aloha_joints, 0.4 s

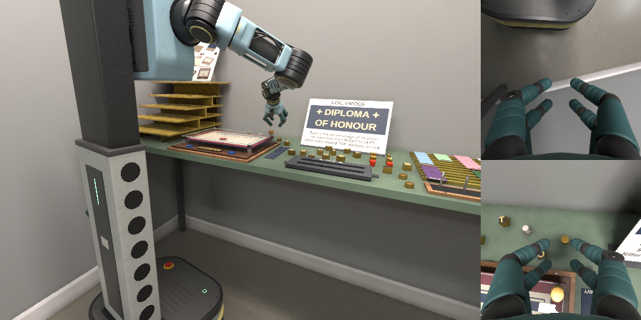R joints 59 38 -77 87 -139 47 -47, 633 -133 908, 63 21 -75, 29 -96 -3, 29, tips 18 -23 131, 19 22 130, -19 22 130, -19 -22 130. L joints -15 34 -68 43 41 -12 32, -36 361 481, -19 0 -98, -98 0 19, 26, tips 18 21 131, 19 -21 131, -19 -21 131, -19 21 131. Torso joints 749. Base. Camera -436 -742 1074, 76 59 -29, 62 -79 2
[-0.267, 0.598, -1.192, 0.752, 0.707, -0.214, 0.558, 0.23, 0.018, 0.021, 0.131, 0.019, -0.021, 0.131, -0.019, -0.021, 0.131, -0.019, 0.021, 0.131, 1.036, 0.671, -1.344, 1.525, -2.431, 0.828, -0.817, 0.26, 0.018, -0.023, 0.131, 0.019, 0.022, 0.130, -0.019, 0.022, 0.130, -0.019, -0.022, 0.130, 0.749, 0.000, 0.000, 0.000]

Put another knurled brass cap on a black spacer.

[-0.268, 0.597, -1.190, 0.751, 0.704, -0.212, 0.560, 0.23, 0.019, 0.021, 0.131, 0.019, -0.021, 0.131, -0.019, -0.021, 0.131, -0.019, 0.021, 0.131, 1.060, 0.361, -1.373, 0.952, -2.304, 0.618, -1.071, 0.30, 0.019, -0.024, 0.131, 0.019, 0.025, 0.131, -0.019, 0.025, 0.131, -0.019, -0.025, 0.131, 0.749, 0.000, 0.000, 0.000]
